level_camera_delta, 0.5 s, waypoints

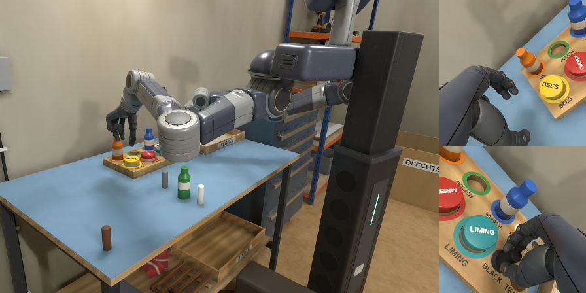R -167 442 1252, 0 100 0, -93 0 36, 12, tips 16 33 124, 24 60 125, 6 60 125, -10 43 56, -22 42 51. L -293 348 994, -1 100 0, 73 1 -68, 56, tips 15 -11 124, 24 -82 125, 7 -82 125, -10 -40 66, -21 -39 60. Base. Camera 501, 2 33 94, 100 -7 0

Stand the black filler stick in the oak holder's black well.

R500501500500502500505t500497500i500503501m500503500r501499501l500500500 L500500500500500500501t500500500i500500500m500500500r500500500l500500500 B500499500
